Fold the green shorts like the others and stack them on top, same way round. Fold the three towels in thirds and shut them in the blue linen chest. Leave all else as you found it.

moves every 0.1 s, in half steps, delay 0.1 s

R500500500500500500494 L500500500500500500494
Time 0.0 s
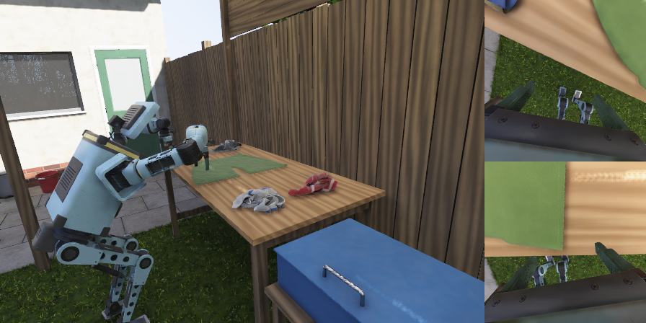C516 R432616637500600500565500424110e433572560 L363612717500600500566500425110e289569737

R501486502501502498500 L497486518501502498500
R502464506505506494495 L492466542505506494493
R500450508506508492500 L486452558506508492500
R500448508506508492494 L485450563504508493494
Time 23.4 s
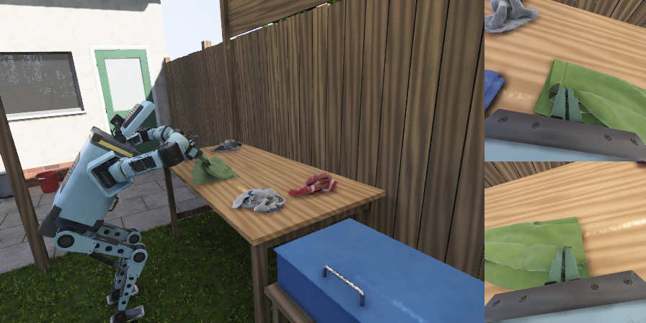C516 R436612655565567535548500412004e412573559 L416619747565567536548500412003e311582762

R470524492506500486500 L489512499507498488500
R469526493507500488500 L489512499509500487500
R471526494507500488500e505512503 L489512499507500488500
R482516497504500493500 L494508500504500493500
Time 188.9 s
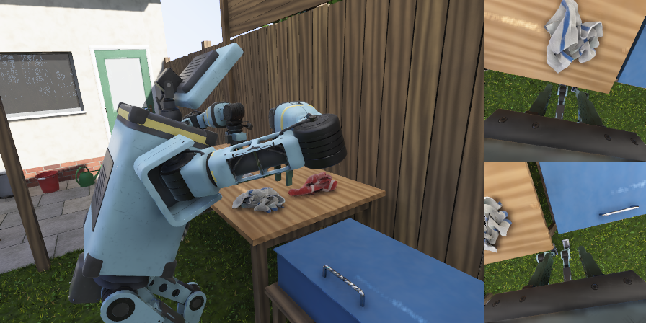C516 R528583473500600500548500412049e537531395 L489583545500600500548500412049e437544600

B502461500
B503462500
B503463500
B502463500
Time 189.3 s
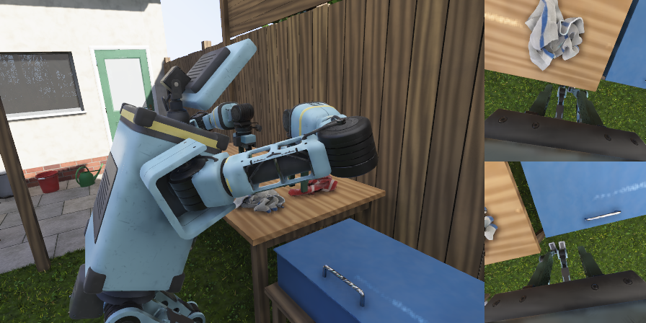C516 R537583458500600500548500412049e546531381 L498583530500600500548500412049e446544585

B502463500
B502464500
B502465500
B502466500
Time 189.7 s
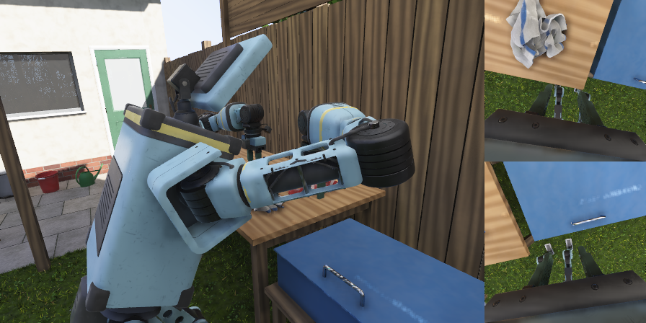C516 R546583444500600500548500412049e555531367 L507583516500600500548500412049e455544571

B502466500
B502466500
B502467500
B502469500
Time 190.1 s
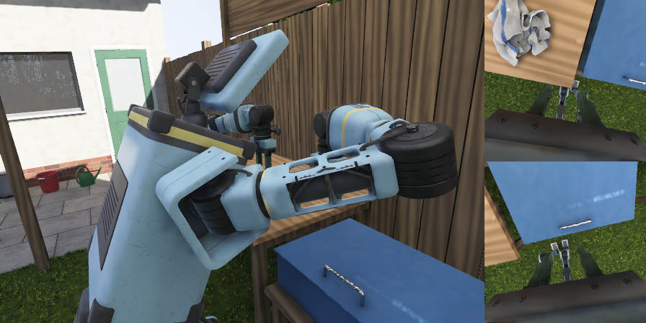C516 R554583431500600500548500412049e563531354 L515583504500600500548500412049e463544559

B502470500
B502470500
B502471500
B502472500
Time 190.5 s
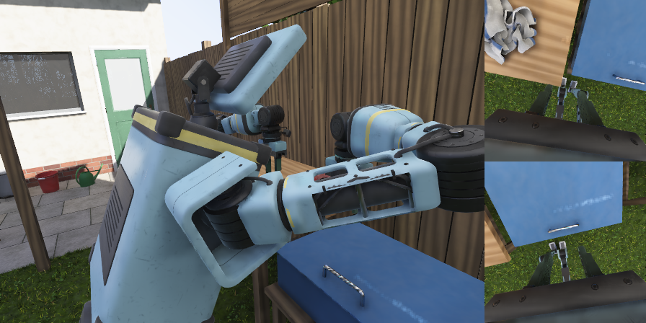C516 R561583421500600500548500412049e570531342 L521583493500600500548500412049e470544547

B502473500
B502474500
B501475500
B501476500
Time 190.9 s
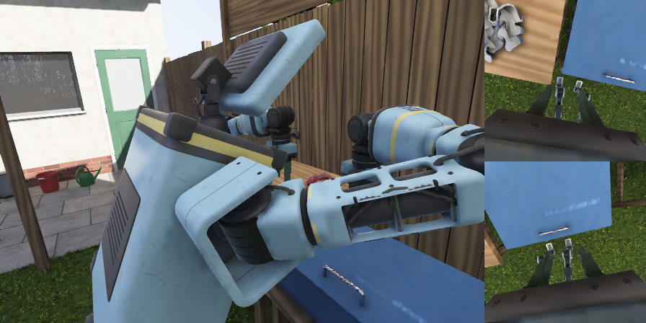C516 R568583409500600500548500412049e577531332 L529583482500600500548500412049e477544537

B501477500
B502479500
B502480500
B501481500
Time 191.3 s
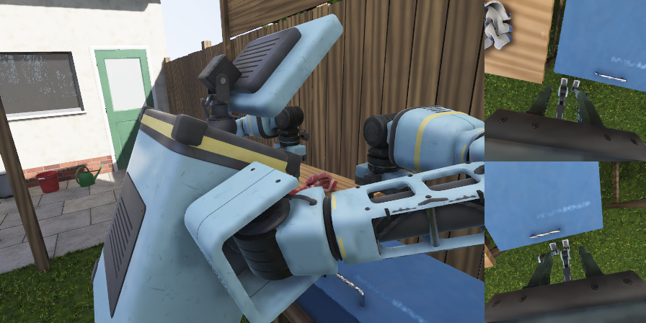C516 R573583400500600500548500412049e582531323 L534583473500600500548500412049e482544528

B501482500
B501483500
B501484500
B501485500
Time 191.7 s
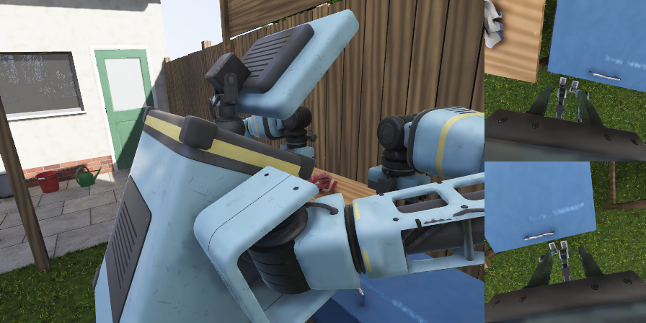C516 R577583394500600500548500412049e587531317 L538583467500600500548500412049e486544521

B501487500
B501488500
B500489500
B500491500
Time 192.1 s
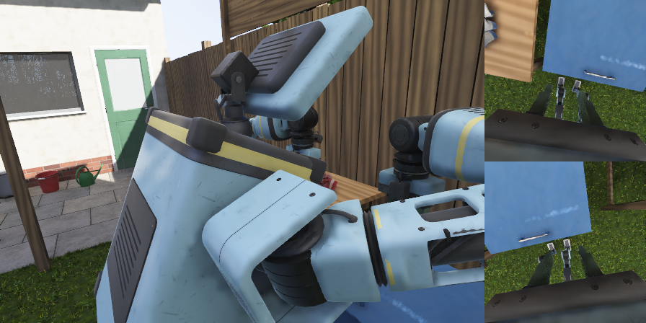C516 R581583388500600500548500412049e590531311 L542583461500600500548500412049e490544516

B501492500
B501493500
B500494500
B500496500
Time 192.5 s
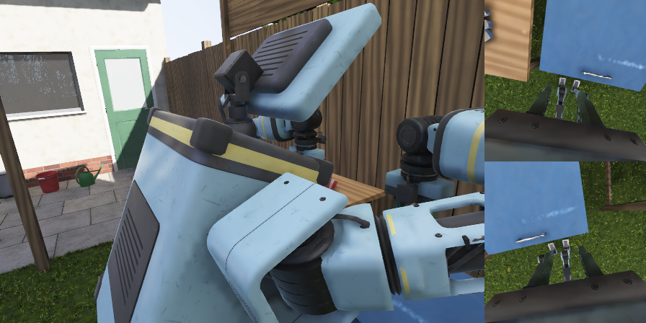C516 R583583385500600500548500412049e592531308 L544583458500600500548500412049e492544513

B500498500
B500499500
hold
hold
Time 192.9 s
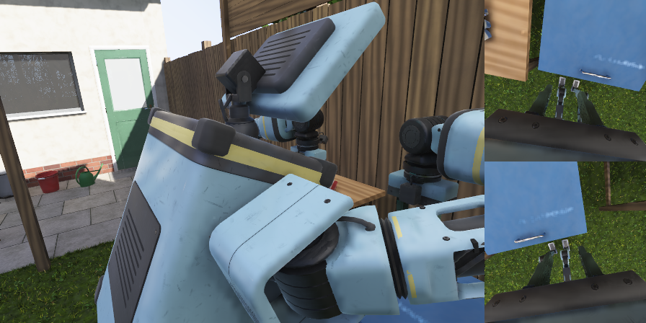C516 R584583384500600500548500412049e593531307 L544583457500600500548500412049e492544512

hold
B504500500
B517499500
B532499501
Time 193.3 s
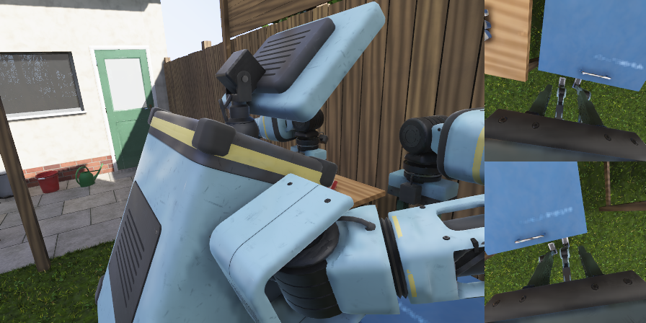C516 R584583385500600500548500412049e593531307 L545583457500600500548500412049e493544512

B541498501
B540498501
B529499500
B512500500
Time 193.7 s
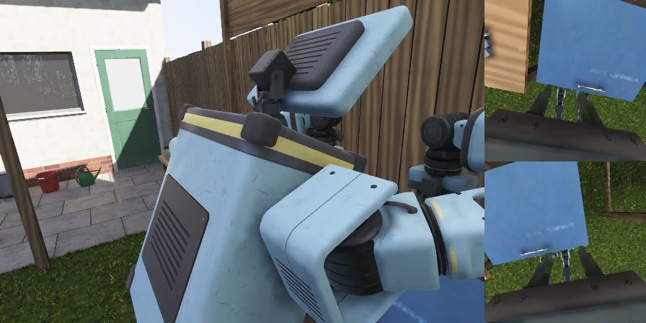C516 R601584393500600500548500412049e607531315 L561584465500600500548500412049e506544519

hold
hold
hold
hold
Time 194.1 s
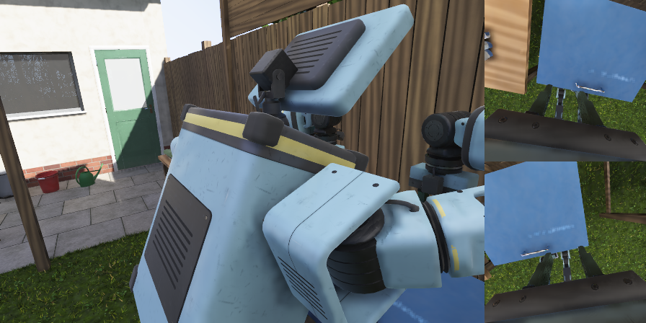C516 R600583393500600500548500412049e610531316 L561583465500600500548500412049e509544520

hold
hold
hold
R483510507499486498500 L497498505502508499500
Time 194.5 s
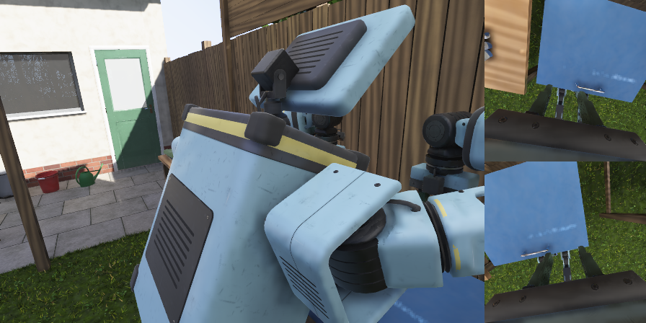C516 R601583393500600500548500412049e610531316 L561583466500600500548500412049e509544520

R469522516501474496500 L495496512503516497503
R463526517501470496500 L492492515503520497500
R463526517499468496500 L491490513503520497500
R465526517499468496500 L495490510503520497500
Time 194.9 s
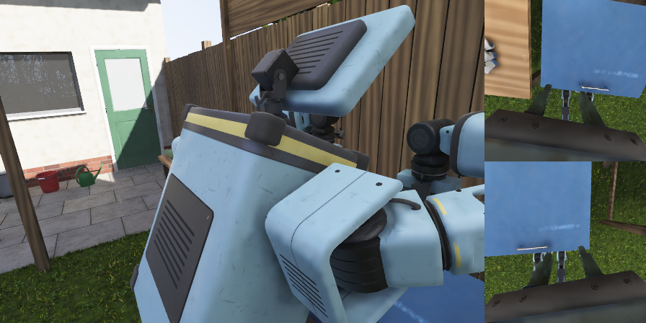C516 R594588396503600500563498423049e611532319 L560582468502600502537501407052e507544521

R467526516501470496500 L495492510503520497500e487486504
R467528516501470496500 L495490512503520497500e483482505
R467528516501468496497 L495488512503520497500
R470526517501470496500 L495490510503520497500
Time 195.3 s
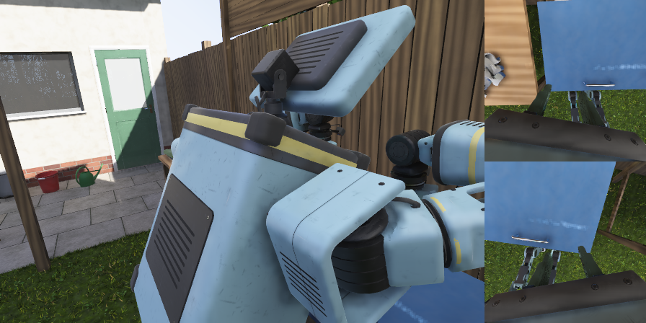C516 R588593399506600501578496438049e613533326 L559580470505600504524503403052e504542522

R472528517501470496500 L495490510503520497503
R472528517500468494500e502502535 L495486512503520497500
R472530517500470494500 L495486512503520497500
R474530516499470496500 L495486510503518497500
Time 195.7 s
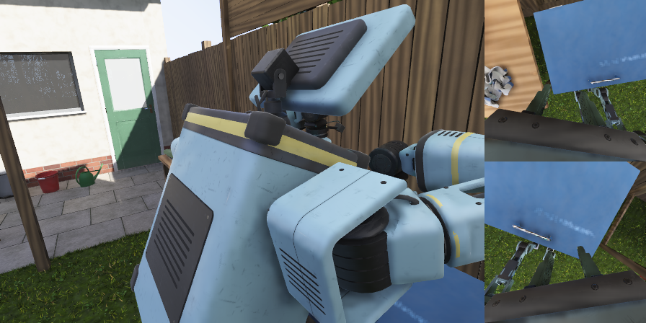C516 R580600403510599504592492461046e613535334 L558577473508600505507505400055e501541523

R475530516499470496500 L497488509503518497500
R475530516501470496500 L497486509503520497500
R475532516501470496497 L497484509503520497500
R478532517500472494500 L497484509507524496500e486484502
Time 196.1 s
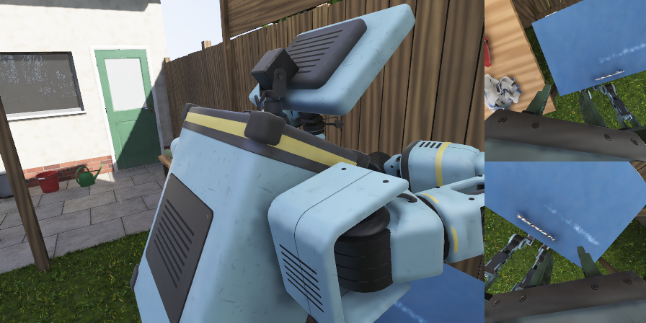C516 R574607407512599506598489483046e614538342 L557574475511599506492507401055e499541524

R480532516500476492500 L497484509510526497500e482472503
R481532514498478492500 L497482509510528497500e487478500
R481532514498478492500 L497482509510528497503e492490500
R482532516500478492500 L498480509510528497500e490494503
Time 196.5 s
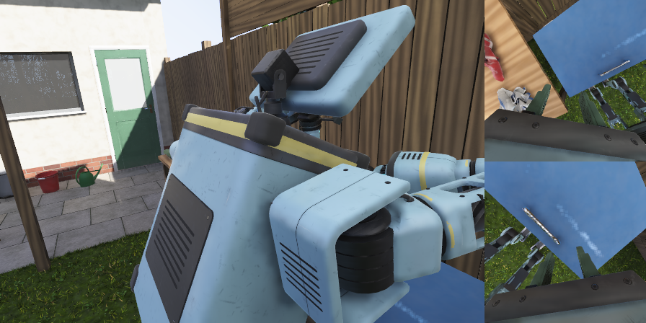C516 R570614410516598507599484502043e613542350 L556570477516598510472514405055e495537525

R482534516500478492497 L498480509510528497500e490490501
R483536513498478492500e493512538 L498480509510528497500
R484534515498480492496 L498478509510528497500
R484536515500478492500 L500476508510528497500
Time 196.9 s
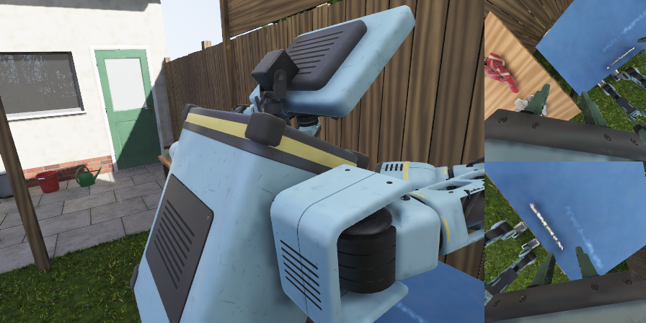C516 R566622414521597510596478519038e612545359 L556565479521597513453522414058e493535525

R484538515500478492500 L500476508510528497500
R486536515498478492500 L500474508510528497500e484484501
R488536514498478492500 L500476508510528497503e479478500
R488538514498478492500 L500474506510526497500e484484501
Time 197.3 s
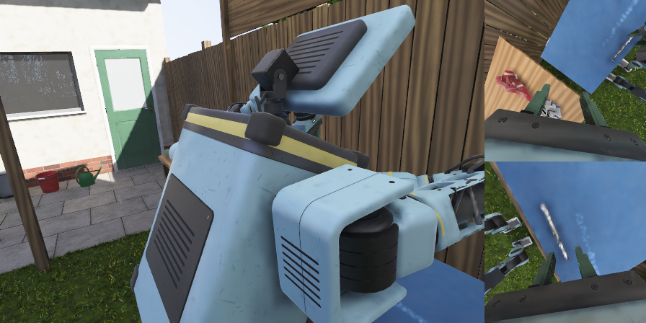C516 R562630417525596512589472535038e609549368 L556560481526595515436529429058e491532525

R489536512500480494497 L500474506509526495500e489492499
R494522508501488496500 L501486504506516498500e494496500
hold
R500500500 L500500500
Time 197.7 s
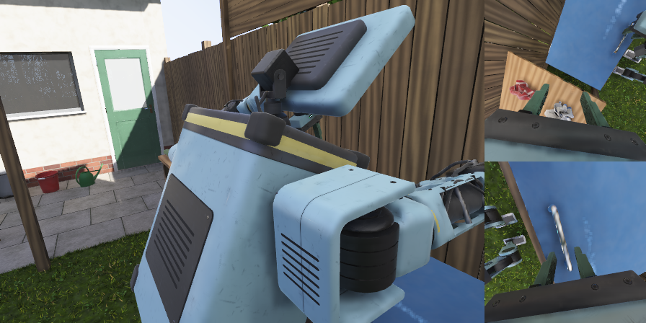C516 R560636419527595515583469545035e606553373 L556556482530594516427534441061e488530525

hold
hold
L500500500
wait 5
R498500499
hold
R500500500
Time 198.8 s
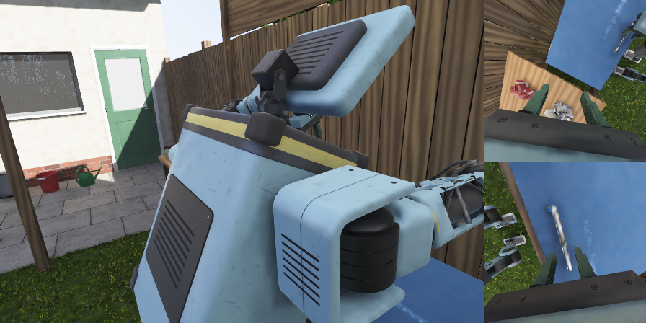C516 R560636419527595515584469545035e606553374 L556556482530594516427534440061e488530525

hold
R502504501
R507520504
R512538505
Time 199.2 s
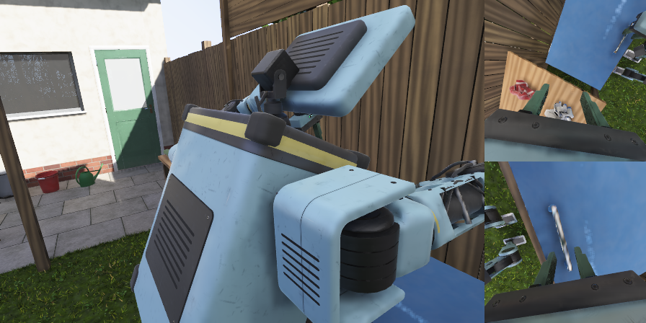C516 R561637419527595515584469545035e606553374 L556556482530594516427534440061e488530525

R512542507498500501500
R512536507
R507526504e500510500
R505518503e500506500
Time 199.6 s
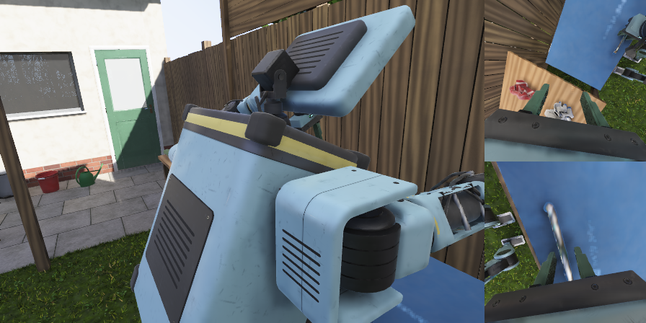C516 R563645421527595514584469545035e606558373 L556556482530594516427534440061e488530525

Re500502500
hold
hold
R500500500500500500489
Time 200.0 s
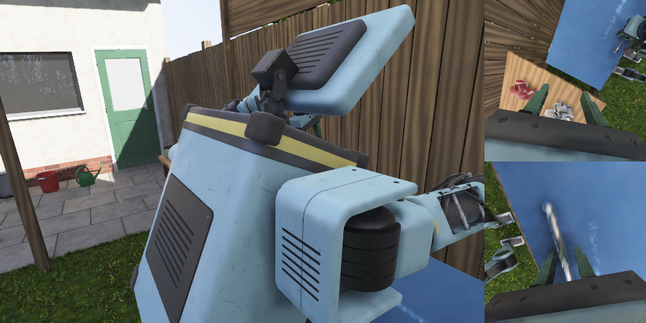C516 R564647421527595514584469545035e606559374 L556556482530594516427534440061e488530525

hold
hold
hold
R500500500500500500488
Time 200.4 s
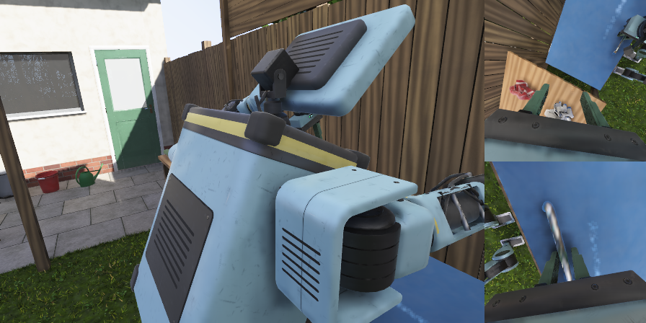C516 R564647421527595514584469545024e606559374 L556556482530594516427534440061e488530525

hold
hold
hold
R500500500500500500488
hold
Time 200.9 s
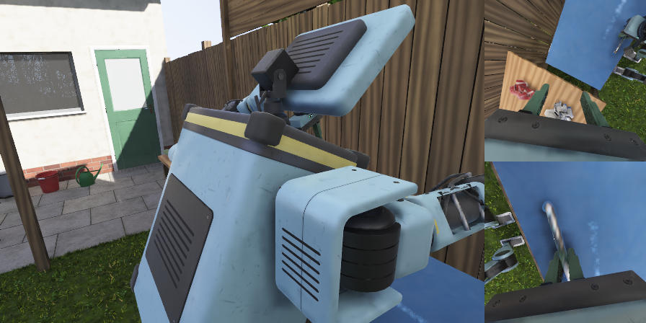C516 R564647421527595514584469545012e606559374 L556556482530594516427534440061e488530525

hold
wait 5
R502494501501500502500
R502482501499500504500
R504470501497500505500
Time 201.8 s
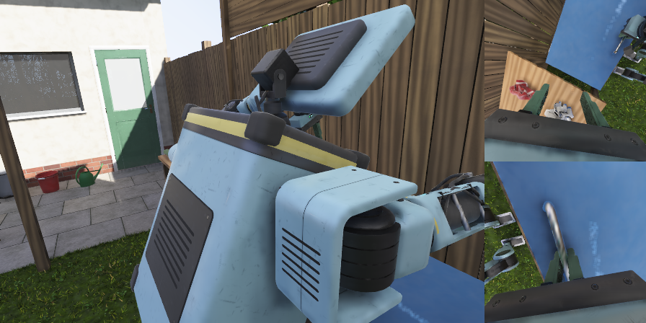C516 R564646421526595514584470546012e606559373 L556556482530594516427533440061e488530525

R505466503499500504500
R505466503499500502500
R507466502499500502500
R507468502499500502500
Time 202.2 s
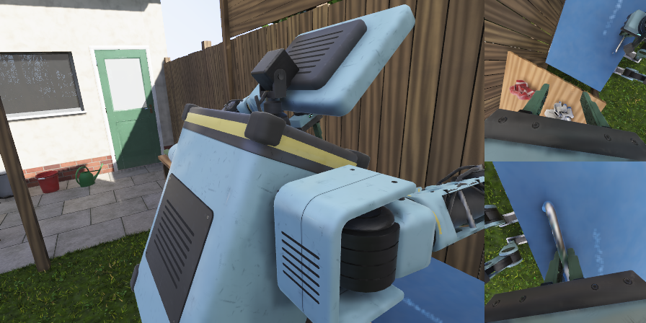C516 R564640421522597512585474546012e607555371 L556556482530594516427534440061e488530525

R507468502499500502500
R507468502499500504500
R507468504499500504500
R507468504499500502500
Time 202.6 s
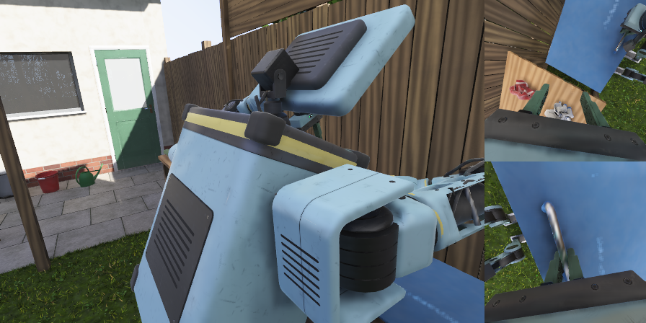C516 R565634422519598511586478547012e609551369 L556556482530594516427534440061e488530525

R509468503499500502500
R509468503497500505500
R509468503
R509468503499500502500
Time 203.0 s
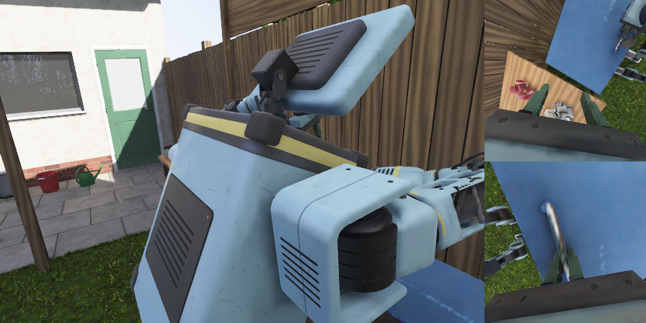C516 R567628423515598509586482547012e609547366 L556556482530594516427534440061e488530525

R510468505497500503500
R510468505497500503500
R510470505499500502500
R510470505499500504500
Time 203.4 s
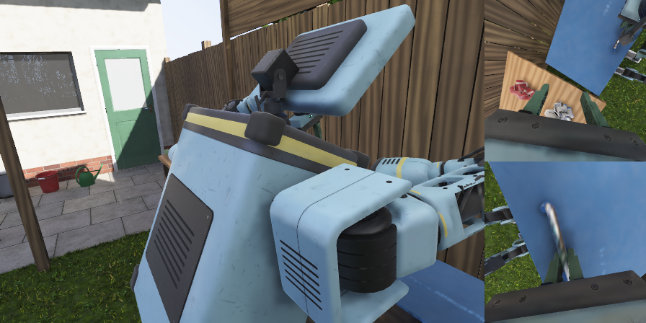C516 R569622424512599506587486548012e610544364 L556556482530594516427534440061e488530525

R512470505499500504500
R509476503
R505486503500500500500
hold
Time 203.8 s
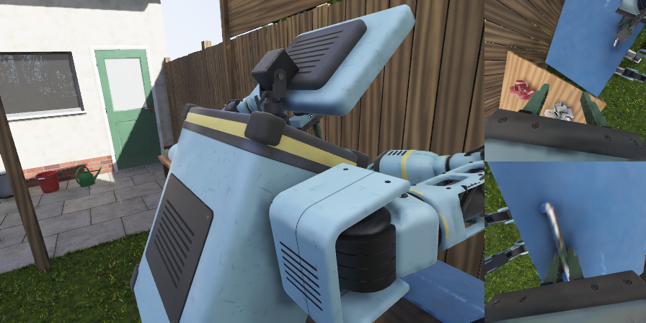C516 R571617425510599505587489548012e610541362 L556556482530594516427534440061e488530525

hold
hold
R504488501500500500500
R512472505499500502500
R517460507497500505500
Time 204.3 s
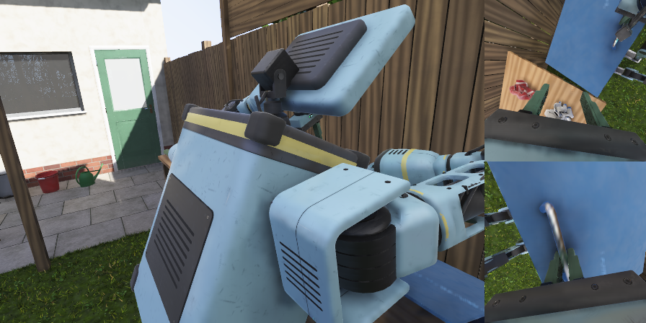C516 R571617425509599505587489548012e610541362 L556556482530594516427534440061e488530525

R517458507497500505500
R519458507497500505500
R519458509497500505500
R519454509495500506500
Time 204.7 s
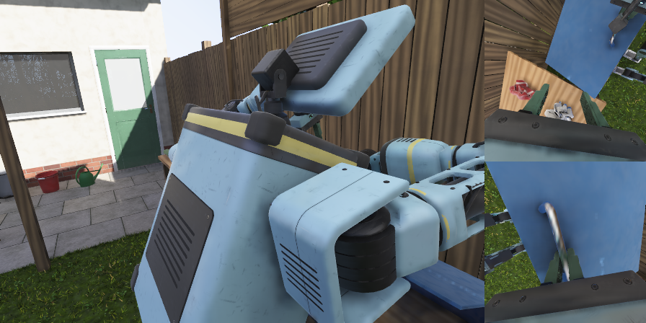C516 R575609427504600503588495548012e611538359 L556556482530594516427533440061e488530525

R519456509495500506500
R519458509497500505500
R520458511497500505500
R522460510496500507500
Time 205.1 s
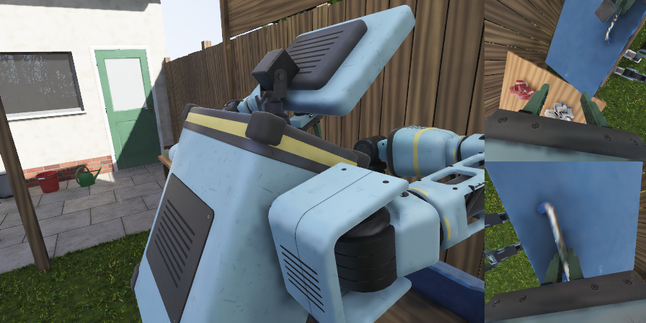C516 R580601430500600500588500548012e610536359 L556556482530594516427533440061e488530525

R522462512496500507500
R525462513497500505500
R525464513497500505500
R525466513498500507500
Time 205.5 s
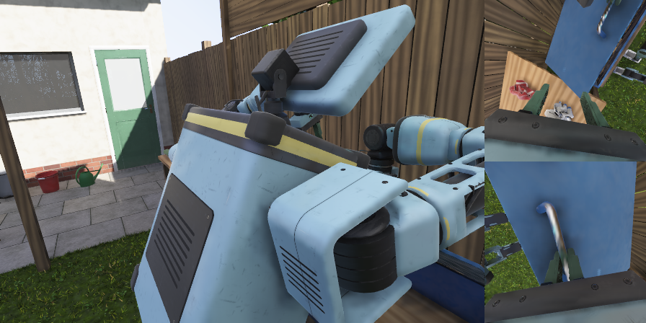C516 R584594432495600497588506548012e610535360 L556556482530594516427533440061e488530525

R527466515498500507500
R528466517497500505500
R530468516497500505500
R530470516497500505500
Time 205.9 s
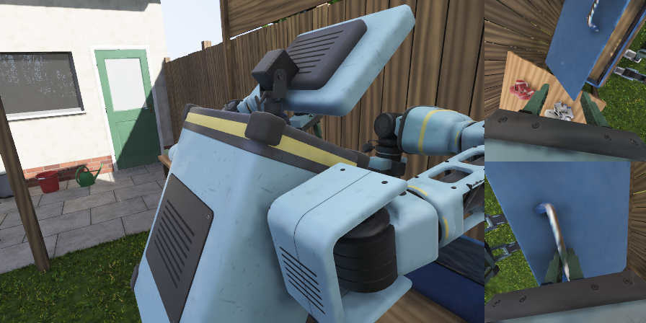C516 R591587436489599494587513547012e609534362 L556556482530594516427534440061e488530525

R530472516497500505500
R527476515497500505500
R523480514497500505500
R523482514499500504500
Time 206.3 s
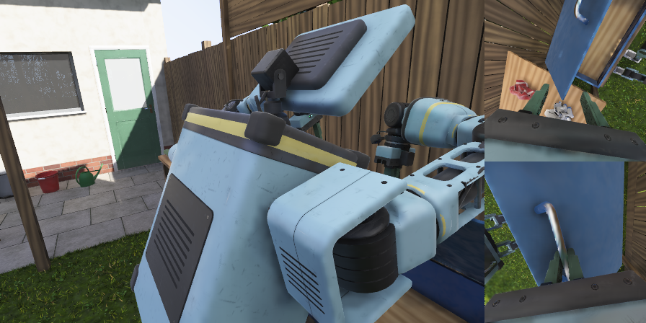C516 R597582439484598491586518547012e607533367 L556556482530594516427534440061e488530525

R522484512499500504500
R520484513499500504500
R522486512499500502500
R523486514499500502500
